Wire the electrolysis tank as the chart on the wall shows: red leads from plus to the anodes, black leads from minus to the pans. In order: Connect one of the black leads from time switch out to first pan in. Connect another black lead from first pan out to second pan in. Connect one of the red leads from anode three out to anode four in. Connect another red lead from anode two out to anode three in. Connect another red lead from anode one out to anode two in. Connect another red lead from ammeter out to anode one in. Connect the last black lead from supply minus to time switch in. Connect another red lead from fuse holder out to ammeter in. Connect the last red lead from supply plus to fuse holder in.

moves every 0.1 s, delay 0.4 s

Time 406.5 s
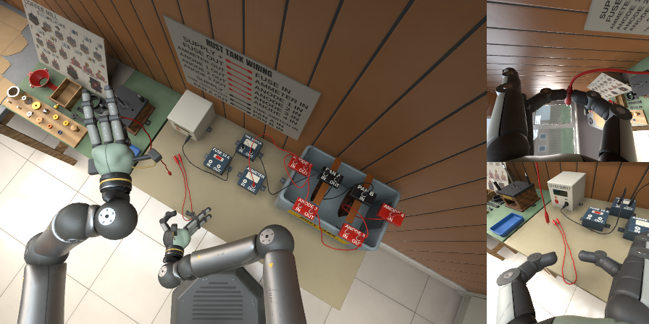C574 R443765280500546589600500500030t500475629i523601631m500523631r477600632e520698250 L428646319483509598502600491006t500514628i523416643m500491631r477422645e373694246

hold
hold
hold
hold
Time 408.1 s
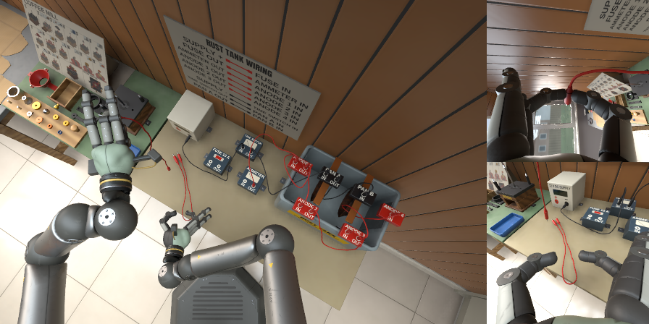C574 R443765280500546589600500500030t500475629i523601631m500523631r477600632e520698250 L428646319483509598502600491006t500514628i523416643m500491632r477422645e373694246

hold
hold
hold
hold
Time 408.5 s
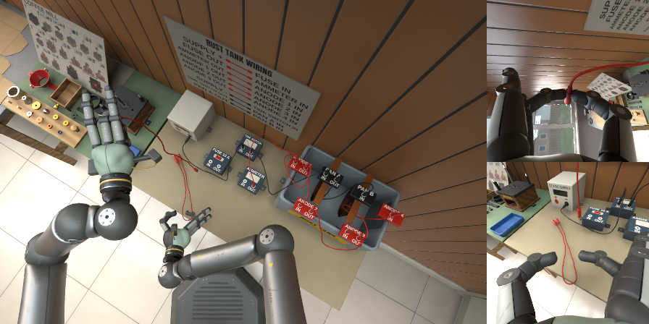C574 R443765280500546589600500500030t500475629i523601631m500523631r477600632e520698250 L428646319483509598502600491006t500514628i523416643m500491632r477422645e373694246

hold
hold
hold
hold
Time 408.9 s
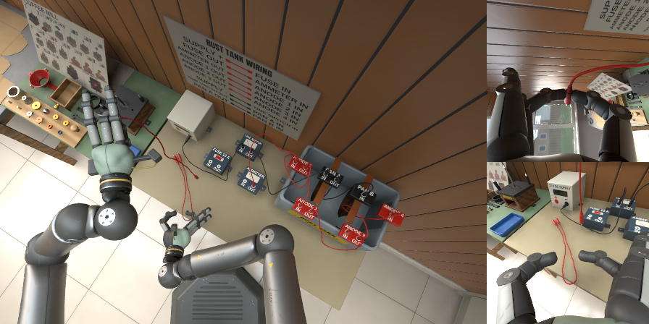C574 R443765280500546589600500500030t500475629i523601631m500523631r477600632e520698250 L428646319483509598502600491006t500514628i523416643m500491632r477422645e373694246

hold
hold
hold
hold
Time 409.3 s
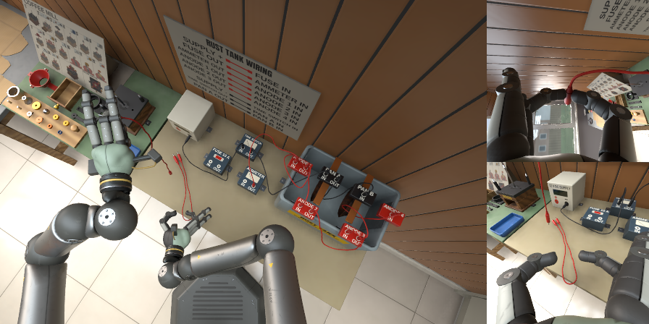C574 R443765280500546589600500500030t500475629i523601631m500523631r477600632e520698250 L428646319483509598502600491006t500514628i523416643m500491632r477422645e373694246

hold
hold
hold
hold
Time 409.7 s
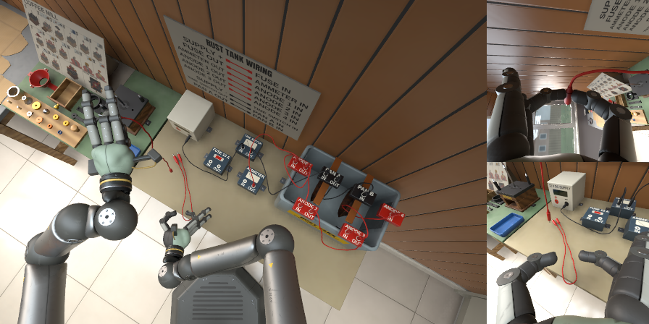C574 R443765280500546589600500500030t500475629i523601631m500523631r477600632e520698250 L428646319483509598502600491006t500514628i523416643m500491632r477422645e373694246

hold
hold
hold
hold
